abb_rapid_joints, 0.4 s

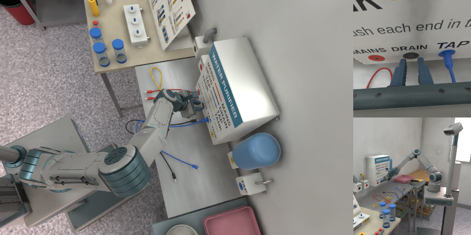R joints 43 49 58 113 59 -46 107, 687 -50 171, 72 -21 -66, -29 -96 0, 20. Torso joints 537. Base. Camera 336 -258 1033, 26 23 -94, 84 -53 10
MoveAbsJ [43.5,49.4,58.3,112.6,59.3,-45.9,107.3], vmax, fine, tool0;
g_MoveTo 20.2;
Set_torso [536.7];
Set_base [0.0,0.0,0.0];

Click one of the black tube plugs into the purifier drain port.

MoveAbsJ [43.9,51.1,58.4,116.6,46.6,-51.7,117.6], vmax, fine, tool0;
Set_base [0.2,0.0,0.0];
